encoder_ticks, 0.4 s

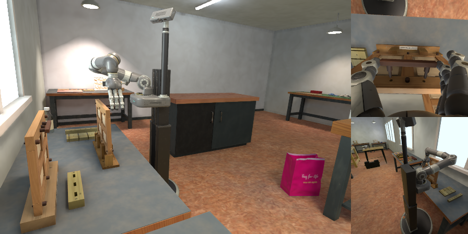R joints 14 74 102 115 148 -113 -131, 364 342 330, -3 1 -100, -3 100 1, 138, tips 0 -84 176, 30 97 176, 0 77 179, -30 94 176. Torso joints 898. Base. Camera 586 1704 567, -43 -87 -22, -90 43 5
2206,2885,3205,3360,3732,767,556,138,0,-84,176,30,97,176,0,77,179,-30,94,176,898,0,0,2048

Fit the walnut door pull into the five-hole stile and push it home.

2213,2898,3203,3340,3728,759,527,123,0,-67,180,30,95,177,0,53,182,-30,94,176,898,0,0,2048
